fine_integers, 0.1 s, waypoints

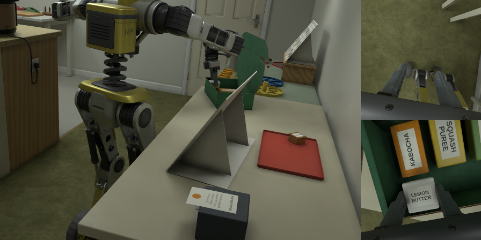R 541 -162 76, 16 -18 -97, -75 -67 0, 51. L 325 252 161, 11 -14 -98, 1 -99 14, 50. Base. Camera -1112 -975 542, 80 48 -36, 54 -83 10
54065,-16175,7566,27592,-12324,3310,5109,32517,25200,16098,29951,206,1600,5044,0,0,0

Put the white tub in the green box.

53993,-16055,3724,27701,-12160,3316,4380,32531,25245,16106,29997,117,1500,5044,-5,3,4
